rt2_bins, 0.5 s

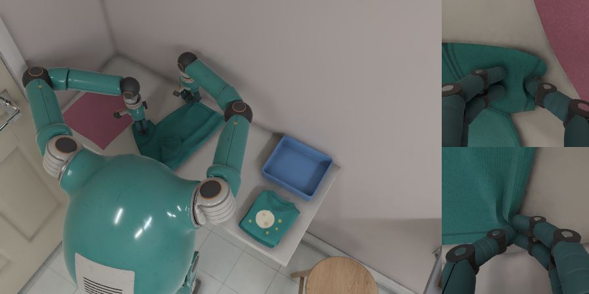R 588 35 829, 5 3 -100, 33 94 4, 0, tips 0 -7 145, 12 5 146, -12 4 146. L 412 176 818, -2 -3 -100, 76 64 -4, 23, tips 0 20 145, 12 -19 147, -12 -20 147. Base. Camera -416 -403 2280, 49 15 -86, 30 -95 1

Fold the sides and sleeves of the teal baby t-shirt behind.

0 128 128 128 128 128 128 254 128 128 128 128 128 128 128 128 128 124 125 128 128 128 128 255 128 104 115 128 147 119 128 147 118 128 128 128
